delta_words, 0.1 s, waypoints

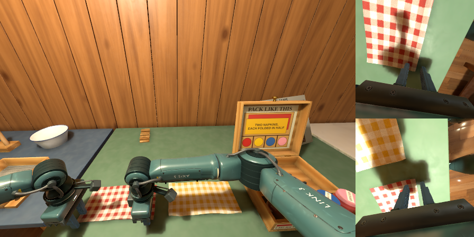R -101 489 234, 0 100 -1, 5 -1 -100, 28. L -327 489 226, 0 100 -1, 5 -1 -100, 29. Base. Camera 513, 0 46 89, 100 0 0

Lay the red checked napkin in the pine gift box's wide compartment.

R down 6 near 4 tipaway 0 L right 4 down 6 near 4 tipaway 0 B500500500
